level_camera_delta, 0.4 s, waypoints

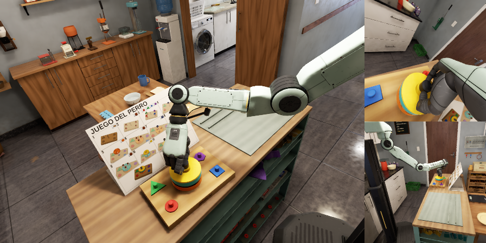R -74 578 503, 0 100 0, -30 0 -95, 16, tips 23 31 129, 23 81 131, 8 52 89, -13 48 80. Base. Camera 1590, -8 59 80, 99 13 0

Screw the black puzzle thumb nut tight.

R501499500500502500484t500505497i501492496m500500496r500500496
